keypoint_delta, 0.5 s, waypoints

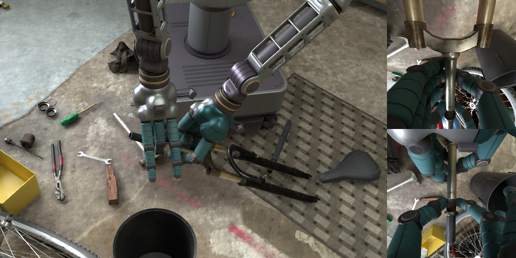R -45 1044 821, 3 99 -15, 23 -15 -96, 17, tips 0 -24 231, 37 142 223, 0 21 234, -37 139 226. L 43 1115 827, -47 86 -19, 19 -11 -98, 0, tips 0 11 231, 37 -5 233, 0 -11 235, -37 -4 234. Camera 1402, 5 76 65, 100 -7 0

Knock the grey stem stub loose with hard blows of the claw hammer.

R502495501503498484497503512t500517494i500482509m500474488r500503498 L501497500500499501500499501t500483492i500506497m500512495r500510495
